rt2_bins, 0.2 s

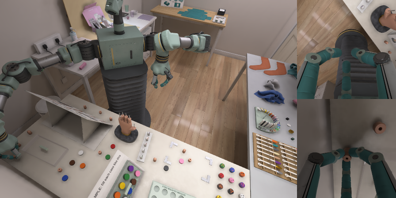R 437 -689 32, 12 -10 -99, -33 94 -13, 12, tips 0 -13 146, 13 6 146, -14 7 146. L 425 108 322, 0 0 -100, 55 -83 0, 23, tips 0 20 146, 17 -10 146, -17 -10 146. Base. Camera 956 -174 844, -62 27 -73, 35 94 6

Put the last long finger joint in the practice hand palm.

0 129 129 135 128 128 129 254 128 128 128 128 128 128 128 128 128 128 128 128 128 128 128 214 128 128 128 128 128 128 128 128 128 128 128 128
